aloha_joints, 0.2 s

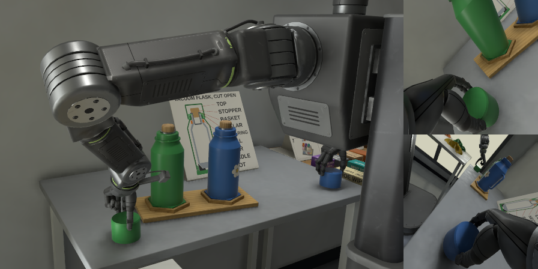R joints 79 96 -125 105 132 -35 -97, 293 -401 55, 0 0 -100, 39 92 0, 62, tips 13 4 105, 20 79 106, 5 79 105, -8 34 53, -18 33 48. L joints 74 81 -121 122 13 -31 72, 386 309 55, 0 1 -100, -96 27 0, 62, tips 12 -4 104, 20 -78 105, 5 -78 105, -8 -34 53, -18 -33 48. Torso joints 753. Base. Camera -402 738 501, 74 -62 -26, -63 -77 3
[1.294, 1.408, -2.114, 2.124, 0.219, -0.536, 1.265, 0.77, 0.012, -0.004, 0.104, 0.020, -0.078, 0.105, 0.005, -0.078, 0.105, -0.008, -0.034, 0.053, -0.018, -0.033, 0.048, 1.386, 1.676, -2.179, 1.836, 2.310, -0.618, -1.689, 0.77, 0.013, 0.004, 0.105, 0.020, 0.079, 0.106, 0.005, 0.079, 0.105, -0.008, 0.034, 0.053, -0.018, 0.033, 0.048, 0.753, 0.000, 0.000, 0.000]

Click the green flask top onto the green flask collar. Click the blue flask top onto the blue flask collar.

[1.430, 1.481, -2.081, 2.249, 0.498, -0.628, 1.014, 0.58, 0.014, -0.027, 0.102, 0.019, -0.064, 0.105, 0.005, -0.067, 0.104, -0.008, -0.034, 0.052, -0.017, -0.033, 0.047, 1.387, 1.762, -2.024, 1.990, 2.114, -0.701, -1.427, 0.59, 0.014, 0.025, 0.104, 0.020, 0.069, 0.107, 0.005, 0.067, 0.104, -0.008, 0.034, 0.051, -0.017, 0.033, 0.046, 0.753, 0.000, 0.000, 0.000]
